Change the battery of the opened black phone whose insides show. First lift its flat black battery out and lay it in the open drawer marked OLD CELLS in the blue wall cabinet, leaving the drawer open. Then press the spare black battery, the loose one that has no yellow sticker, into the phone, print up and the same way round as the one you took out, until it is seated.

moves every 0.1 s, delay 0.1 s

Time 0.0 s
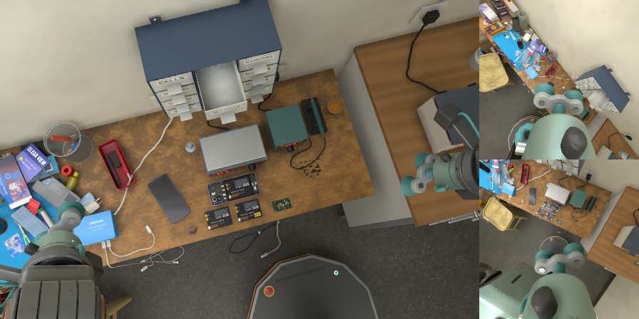C577 R568653279471595512559508580040e645617239 L439626256462580546560484578040e515613201

hold
R500500500 L500500500e501498495
Le503496487
Le504494481
Le504494480
R500500500 Le503495484
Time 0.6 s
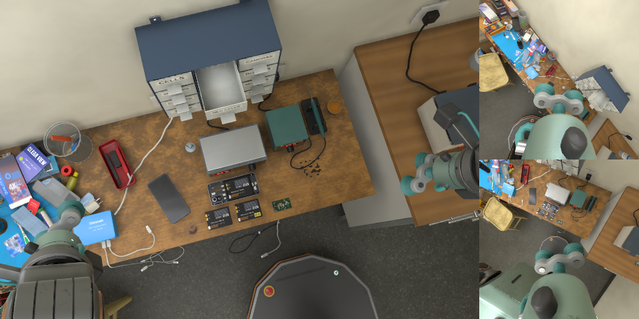C577 R568653279471595512559508580040e645617239 L439626256462580546561484578040e516611195

R497507502503499501500 L503509504499500499500
R494515503506498502500 L506521510497500497500
R492526505509497504500 L510533516496501496500
R490533507511496505500 L512541519496502495500
R487539507513495506500 L514546520496502494500
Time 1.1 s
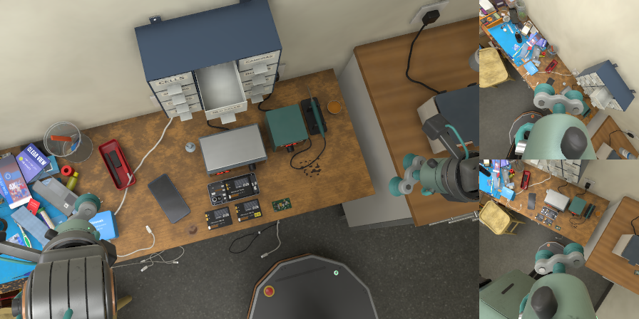C577 R564663281467592522555500583040e651621245 L443638262467584542561484578040e520612199

R485542506514494506500 L515549519497501494500
R484544506513494506500 L515551517498501495500
R485545507512494505500 L515551516498502495500e510506511
R486546507510494505500 L516551516499502495500e506501501
R486546507509494504500 L517551515501502496500e503499497
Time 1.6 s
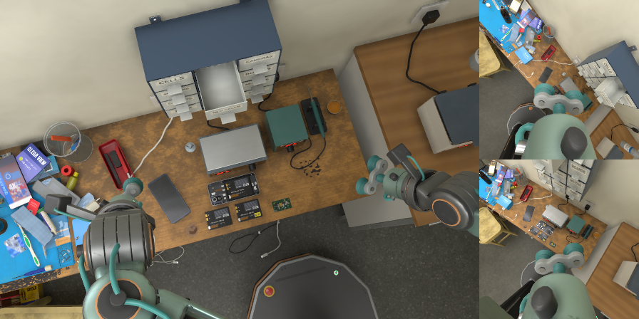C577 R556686284455582537547486587040e652629256 L451665271477589540561482577040e525616206

R486545507508493504500 L517551513502502497500e504501500
R486545507507493503500 L517551512502502498500e502502503
R486546508505494503500 L518551512504501499500e499502503
R487547509504494502500 L518552511505501499500e499503507
R487546508503493502500 L518552509506502499500e499505512
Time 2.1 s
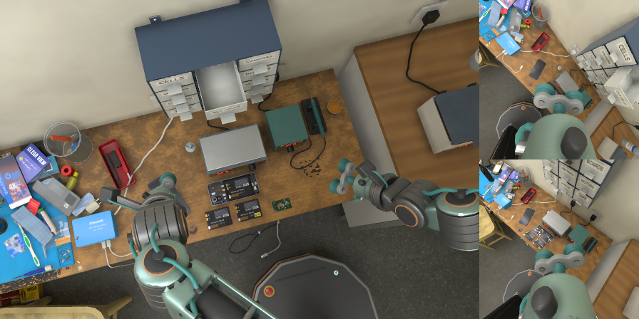C577 R549710288447575540537478590040e645639269 L460693278481587545563475574040e525617208

R488545508502492502500 L519552508507502500500e495505513
R488546509500492501500 L520552507507501501500e492506514
R488546509499493501500 L520551507507501501500e487507516
R487546508498492501500 L519552507506501500500e480509519
R487546508497492502500 L519552507504501500500e481514525
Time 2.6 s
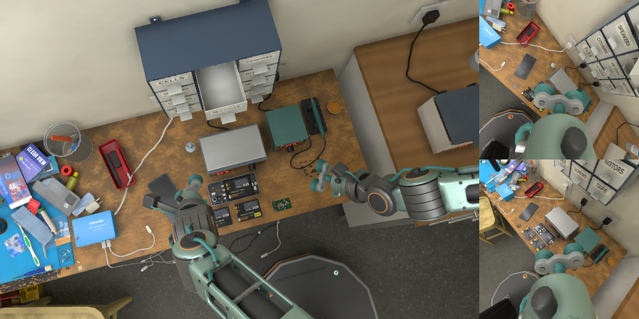C577 R542734292440574532525479595040e640657282 L471720282482581556565467569040e519621217

R486546508497492502500 L518552507501501500500e481518528
R486546508497492502500 L519552507499501499500e484522531
R485545508497491502500 L520552508497501498500e482525531
R484545507497491502500 L519552508494501498500e486529532
R482544506497491503500 L518552509491501498500
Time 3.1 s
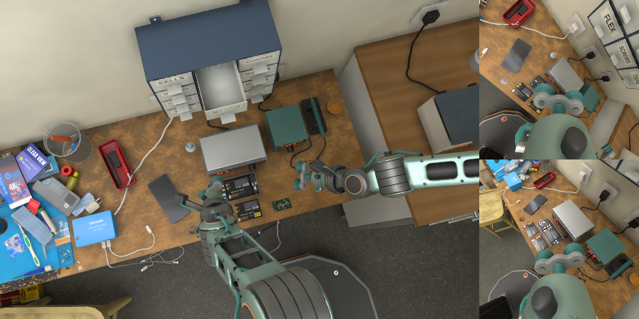C577 R534758296434573518511486598040e635678289 L480748286485583553565468569040e510633233

R482544507497491503500 L518552509489501497500
R482544507496491503500 L519551509486501496500e496536529
R481544506496491504500 L519551510484501495500e486536525
R480544505496491504500 L517549509483500495500e487538523
R479543505496491504500 L515545509482500495500e494539522
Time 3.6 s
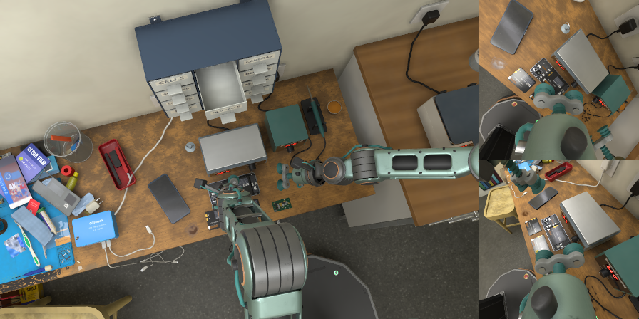C577 R524781299429570502495493600040e625699291 L490776291492595530564482574040e507652248

R480541505495491504500 L514539508482501495500e497538519
R481539504495492504500 L513535507483501496500e497537516
R484532503497494504500 L511528506486501497500
R487524502498495503500 L508520505489500497500
R492514501499497502500 L504511502494500498500
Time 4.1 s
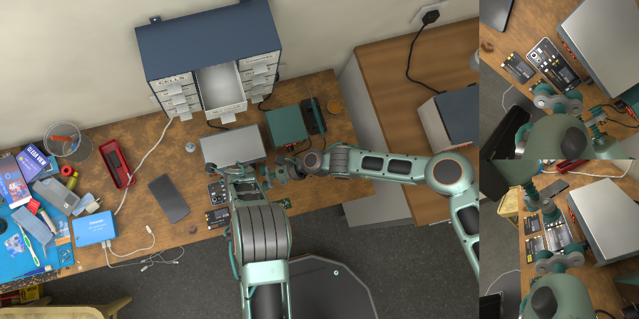C577 R515799301425565487483499598040e613717287 L496793295499600502565499576040e505670256

R497505500 L501504500498500499500
hold
R501499500500500500500
hold
hold
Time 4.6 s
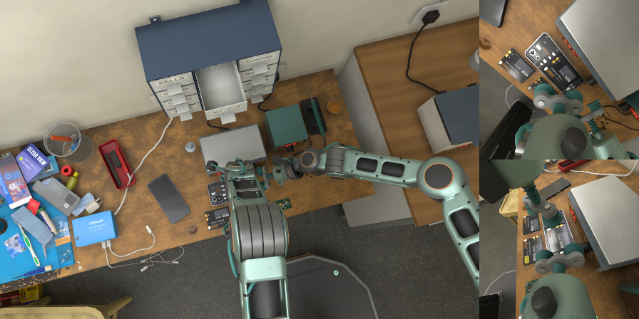C577 R514801301425564486481500598040e612718287 L496794295500600500565500576040e505672256

R496504498 L500508500
R492508497 L500517499
R488514495 L500527499
R487518495 L499534499
R490521496 L499536498
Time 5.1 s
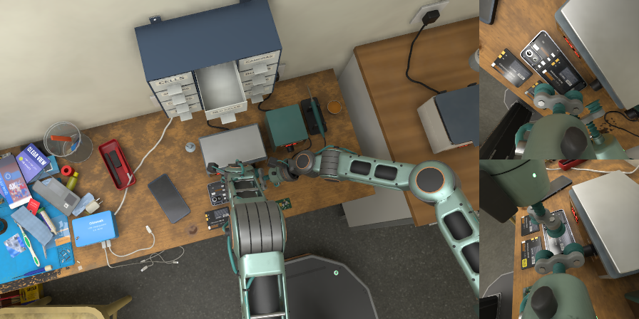C577 R510806300425564486481500598040e607723284 L496804294500600500565500576040e504681259

R493521498500500500500 L499533498
R496518498 L500527499
R499515499 L500520500500499500460
R500512499 L500513500
R500510500 L500509500
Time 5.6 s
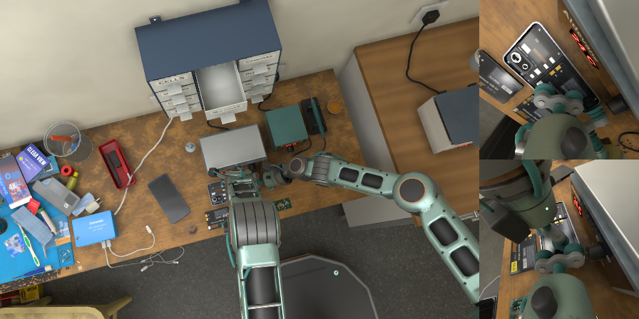C577 R508815299425564485481500598040e602731279 L496817294500600499564500577040e503693260

R499508499 L501506499
R500508499 L500504500
R499508499
R499508499 L500504500
R499508499
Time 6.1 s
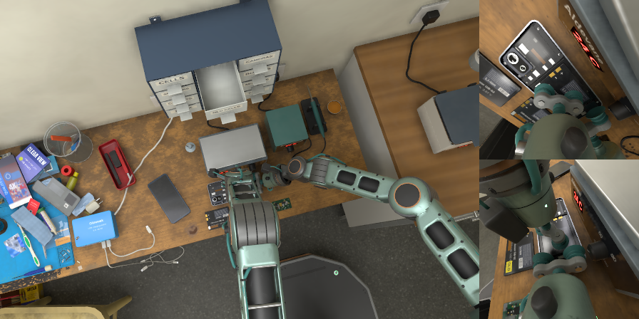C577 R507817299425564486481499598040e601733278 L496818294500600500564500577000e503695260

R500509499
hold
hold
L500503500503500501500
L500502501505500501500
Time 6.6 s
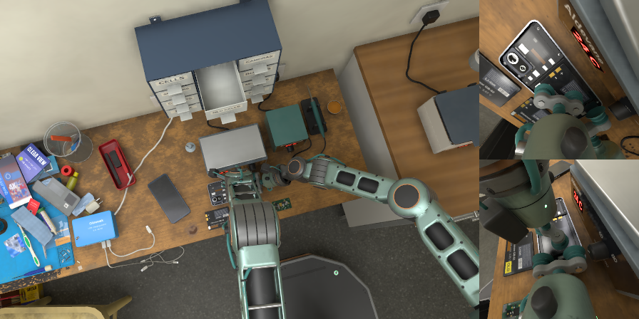C577 R507817299425564486481499598040e600733277 L496818294500600501564500577000e504695260

L500500501509500501500
L500499502513501501500
L500498503515501502500e501492500
L500496503515501502500
L500496503514501502500
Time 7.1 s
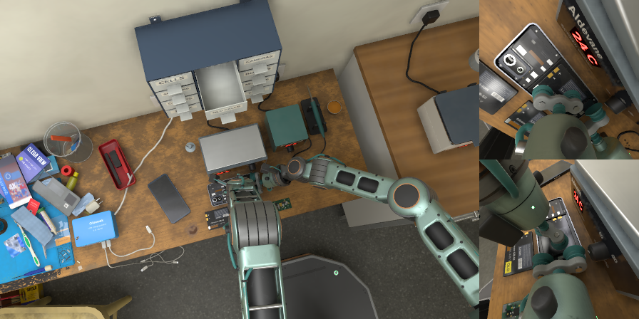C577 R507817299425564486481499598040e600733277 L496818295498598521564486575000e504692260

L500496502513500502500
L499497502512500502500
L500497503511500502500
L500496503510500501500
L500499502507500500500
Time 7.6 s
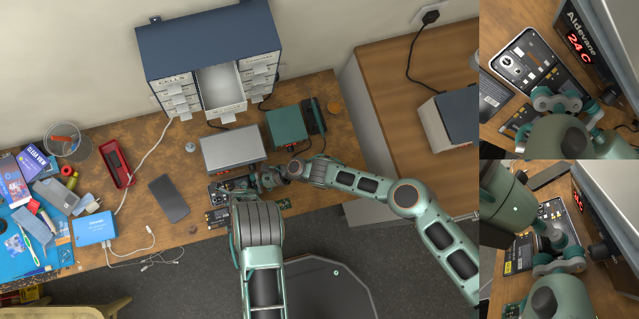C577 R507817299425564486481499598040e600733277 L496817295495592539565474572000e505691260

hold
hold
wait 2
L499500503499501500500
L498500505498501500500
L498500506496500500500
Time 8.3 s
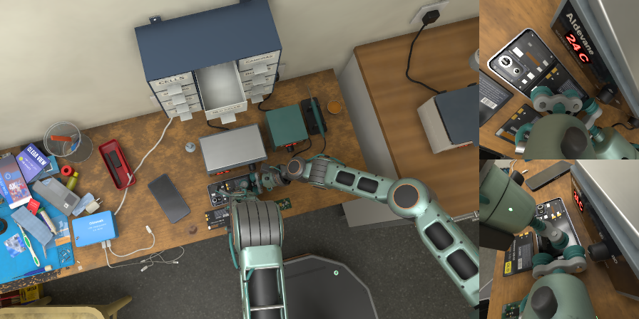C577 R507817299425564486481499598040e600733277 L496817296495591540565472571000e505691260

L498500505495500500500
L499499502496500500500
L500497500
L500495497
L500494495501500500500
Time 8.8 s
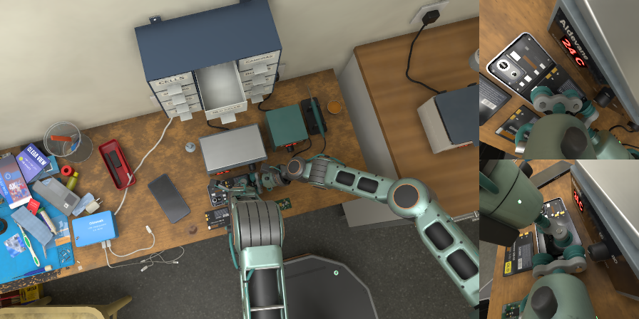C577 R507817299425564486481499598040e600733277 L496815297495593535565476572000e505689260

hold
L500499500
hold
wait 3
L499502501
L499503502
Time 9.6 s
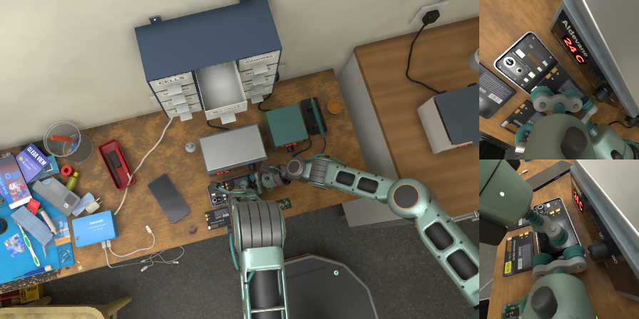C577 R507817299425564486481499598040e600733277 L496814295495593536565475572000e505688260

hold
hold
hold
R504499500
R509488500 L499499501
R516476501 L499493501
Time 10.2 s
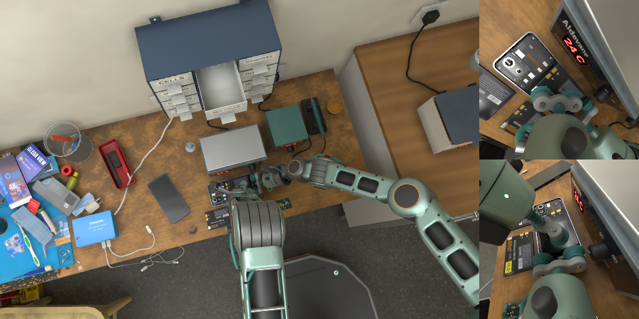C577 R508816299425565486481499598040e603731280 L495814295495593536565475572000e505688260

R524468501500501500500 L500484500501501501500e498485498
R533469499503504498500 L501473498503501501500
R537475497506509495500 L501463498505501501500
R537481496508512493500 L501453498507501502500
R535486496509513493500 L501448497509501503500
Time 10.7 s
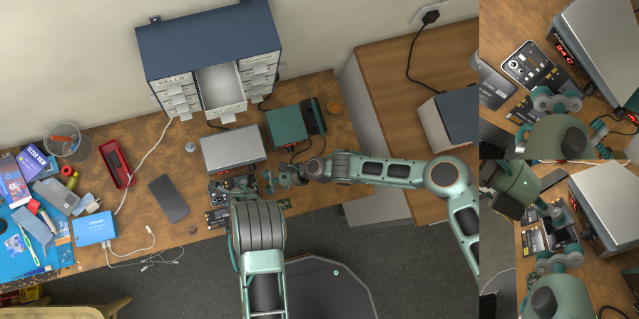C577 R523803299427569497490494599040e622714289 L496801295495591541566472570000e506674257

R533489496510513494500 L501445497511501503500
R531490496510514495500 L501444497512501503500e497454480
R530491496511514496500 L501444497512501503500e489454477
R530491496511514496500 L500444498511501502500e495456475
R529492495511514496500 L500444499510501502500e504458473
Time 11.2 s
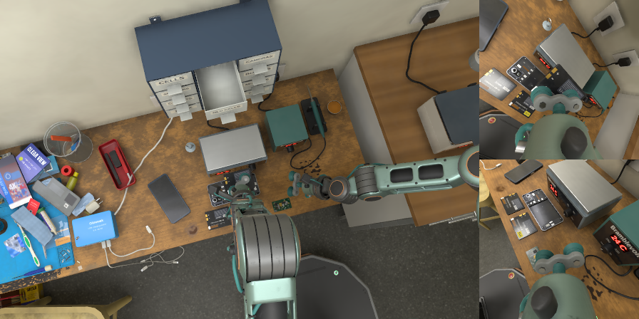C577 R540797296437573527513476596040e633706291 L496771294491580559568462562000e507649246

R529493496511514497500 L501444500509501503500e507460470
R527493497511513499500 L500444502508501502500e508461467
R524494497510512499500 L499443503507500502500e507462465
R519495497509510499500 L499444505505500501500e506464463
R515496498507507500500 L498444506503500501500
